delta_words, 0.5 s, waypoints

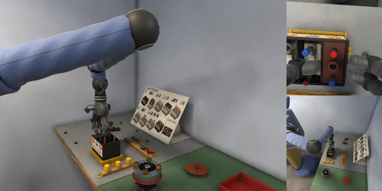R -210 449 1035, 0 100 0, -56 0 83, 46, tips 0 -34 159, 15 34 160, -15 34 160. Base. Camera 558, 0 23 97, 100 -1 0

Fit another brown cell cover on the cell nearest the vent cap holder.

R up 28 close 1t500500500i500499500m500499500 B500500500
